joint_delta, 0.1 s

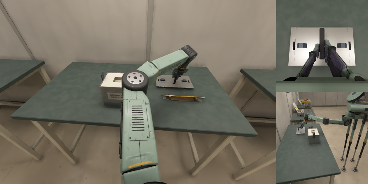R joints -33 100 92 65 104 72 -51, 990 39 71, 50 15 -85, 28 -96 0, 14. Torso joints 617. Base. Camera 235 31 516, 71 28 -65, 36 -93 0

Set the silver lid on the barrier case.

R498507496502496506500486 B500500500
